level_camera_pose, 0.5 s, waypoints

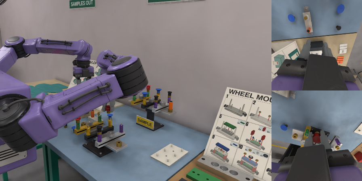R -107 333 878, 1 100 0, 98 -1 -20, 24. L -255 305 1058, 0 100 0, -87 0 -50, 38. Base. Camera 477, 1 27 96, 100 -4 0
R473583470501600500598499480024 L436576514500600500413500450038 B500500500

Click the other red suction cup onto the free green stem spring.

R463583470500600500598500479000 L436576514500600500413500451038
